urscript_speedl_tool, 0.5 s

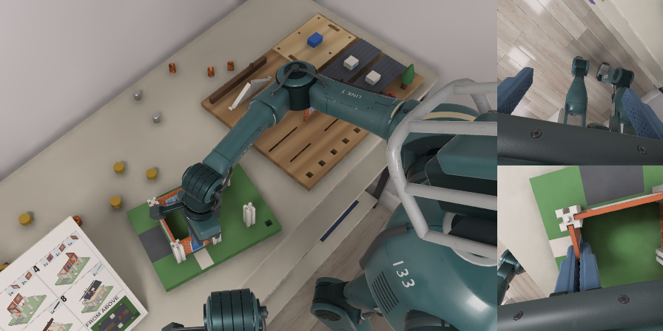R -116 1033 470, -14 99 -9, -49 0 87, 3. L -20 853 188, 0 100 0, 18 0 98, 110. Base. Camera 1114, 0 84 54, 100 0 0

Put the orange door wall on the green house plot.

speedl(in_tool([-0.001, 0.000, 0.003, 0.00, 0.00, -0.01]), a=5) # right
rq_move(213) # right
speedl(in_tool([0.000, 0.000, 0.000, 0.00, 0.00, 0.00]), a=5) # left
rq_move(0) # left
set_base([0.000, 0.000, 0.000])
